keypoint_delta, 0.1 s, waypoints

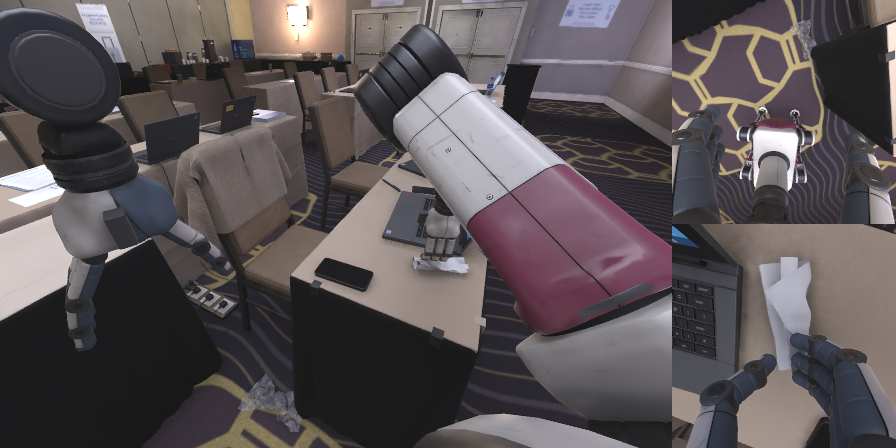R 255 462 568, 1 99 17, -11 17 -98, 15, tips 0 -17 145, 23 15 147, 0 15 147, -23 15 147. L -213 250 231, 0 100 0, 80 0 60, 126, tips 0 76 145, 23 -74 147, 0 -74 147, -23 -74 147. Camera 520, 0 55 83, 100 0 0

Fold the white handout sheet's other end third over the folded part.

R497512503502501495501499504t500503499i500499500m500499499r500499500 L500500500
